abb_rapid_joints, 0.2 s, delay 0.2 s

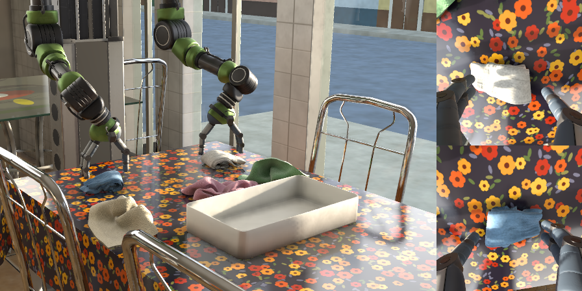R joints 4 -5 82 41 -80 82, 413 -173 839, -1 0 -100, -7 -100 0, 105, tips 0 -61 147, 12 62 148, -12 62 148. L joints 14 -2 78 34 -98 57, 399 236 837, 0 0 -100, -30 -95 0, 112, tips 0 64 146, 12 -65 147, -12 -65 147. Torso joints 813. Base. Camera 2038 -905 1391, -79 55 -26, 56 83 2
T_ROB_R: MoveAbsJ [3.9,-5.0,81.8,40.5,-80.0,81.7], vmax, fine, tool0;
T_ROB_R: g_MoveTo 105.0;
T_ROB_R: Set_thumb [0.0,-60.5,147.2];
T_ROB_R: Set_index [11.5,61.5,147.9];
T_ROB_R: Set_middle [-11.5,61.6,147.9];
T_ROB_L: MoveAbsJ [13.7,-1.7,77.9,33.9,-98.2,57.0], vmax, fine, tool0;
T_ROB_L: g_MoveTo 112.0;
T_ROB_L: Set_thumb [0.0,64.4,146.2];
T_ROB_L: Set_index [11.5,-64.8,147.3];
T_ROB_L: Set_middle [-11.5,-64.5,147.3];
Set_torso [812.9];
Set_base [0.0,0.0,0.0];

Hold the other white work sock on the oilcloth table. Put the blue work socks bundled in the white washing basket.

T_ROB_R: MoveAbsJ [3.7,-3.1,73.3,42.1,-74.1,77.9], vmax, fine, tool0;
T_ROB_R: g_MoveTo 114.4;
T_ROB_R: Set_thumb [0.0,-66.5,146.2];
T_ROB_R: Set_index [11.5,65.5,146.9];
T_ROB_R: Set_middle [-11.5,64.6,146.9];
T_ROB_L: MoveAbsJ [13.6,0.6,69.2,33.3,-93.1,53.4], vmax, fine, tool0;
T_ROB_L: g_MoveTo 114.1;
T_ROB_L: Set_thumb [0.0,66.4,145.2];
T_ROB_L: Set_index [11.5,-64.8,146.3];
T_ROB_L: Set_middle [-11.5,-65.5,146.3];
Set_base [-0.1,0.0,0.0];
